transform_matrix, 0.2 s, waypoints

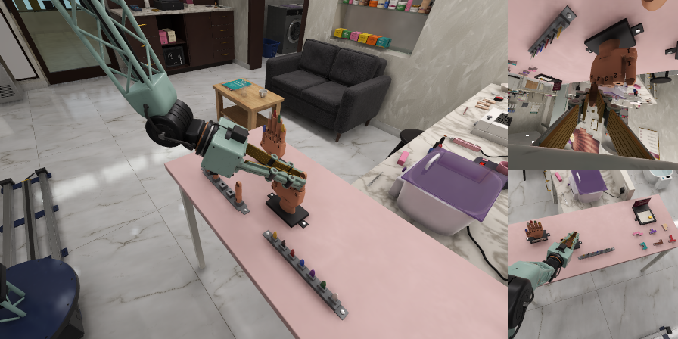R 948 -615 980, 67 -61 -42, 67 74 0, 18. Camera 571 -895 1395, 49 58 -65, 79 -62 3
matrix: -0.311 0.672 0.672 0.948 0.283 0.741 -0.609 -0.615 -0.907 0.001 -0.420 0.980; gripper: 0.018

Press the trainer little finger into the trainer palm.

matrix: -0.311 0.672 0.672 0.948 0.283 0.740 -0.610 -0.615 -0.907 0.001 -0.420 0.975; gripper: 0.009
